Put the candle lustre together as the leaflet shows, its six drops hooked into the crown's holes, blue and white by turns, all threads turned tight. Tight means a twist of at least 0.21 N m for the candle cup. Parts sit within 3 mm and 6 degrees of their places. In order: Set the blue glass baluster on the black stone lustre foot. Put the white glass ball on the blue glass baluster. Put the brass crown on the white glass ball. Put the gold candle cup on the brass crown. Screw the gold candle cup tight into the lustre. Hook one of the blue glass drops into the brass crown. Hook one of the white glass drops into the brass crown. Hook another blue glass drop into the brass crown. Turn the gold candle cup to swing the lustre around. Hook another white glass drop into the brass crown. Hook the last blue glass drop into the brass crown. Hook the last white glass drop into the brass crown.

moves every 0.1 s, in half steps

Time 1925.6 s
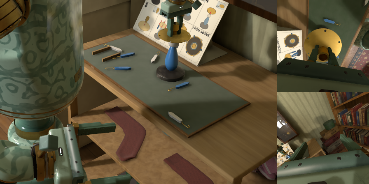C535 R498645409595507531529525408110e376632409 L537689621500600499420500440029e492581642

hold
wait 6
L500502500500500500515
hold
hold
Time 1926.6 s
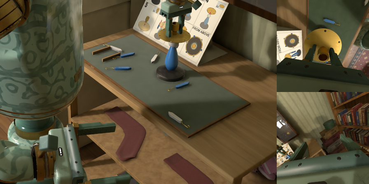C535 R498645409595507531529525408110e376633409 L537689621500600499420500440044e492581642

hold
L500500500500500500460
L500500500500500500460
L500500500500500500461
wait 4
L498502500
hold
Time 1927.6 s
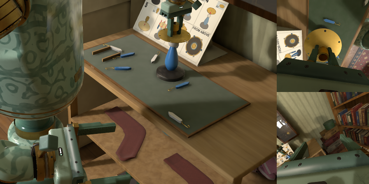C535 R498645409595507531529525408110e376632409 L537689621500600499420500440029e492581642

hold
L500502500498500500515
hold
L500502502
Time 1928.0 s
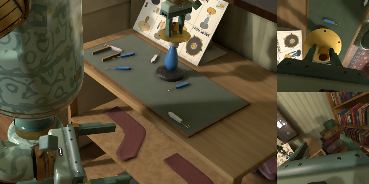C535 R498645409595507531529525408110e376632409 L537689621500600499420499440044e491582642

hold
L500500502500500500460
L500500500500500500460
L498502500500500500471
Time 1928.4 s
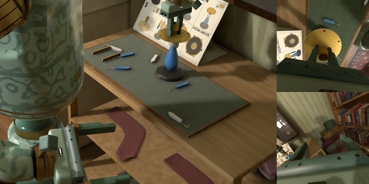C535 R498645409595507531529525408110e376633409 L537689621500600499420499440029e491582642

L500502500500500500500
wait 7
L500502502500500500515
hold
hold
